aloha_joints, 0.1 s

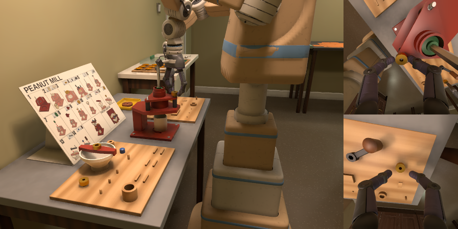R joints 93 40 -129 84 -53 5 -140, 408 -372 66, 0 0 -100, 10 -100 0, 38, tips 0 -28 146, 0 27 147. L joints 114 -12 -117 102 -54 15 -7, 296 13 183, 0 0 -100, 86 -51 0, 28, tips 0 24 146, 0 -21 146. Torso joints 523. Base. Camera 64 969 478, 23 -90 -37, -97 -24 -2
[1.981, -0.216, -2.047, 1.777, -0.948, 0.266, -0.125, 0.22, 0.000, 0.024, 0.146, 0.000, -0.021, 0.146, 1.631, 0.698, -2.244, 1.471, -0.932, 0.091, -2.444, 0.31, 0.000, -0.028, 0.146, 0.000, 0.027, 0.147, 0.523, 0.000, 0.000, 0.000]

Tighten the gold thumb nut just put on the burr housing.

[1.919, -0.192, -1.978, 1.758, -1.049, 0.235, 0.333, 0.24, 0.000, 0.023, 0.146, 0.000, -0.022, 0.146, 1.631, 0.698, -2.244, 1.470, -0.932, 0.091, -2.445, 0.31, 0.000, -0.028, 0.146, 0.000, 0.027, 0.147, 0.523, 0.000, 0.000, 0.000]
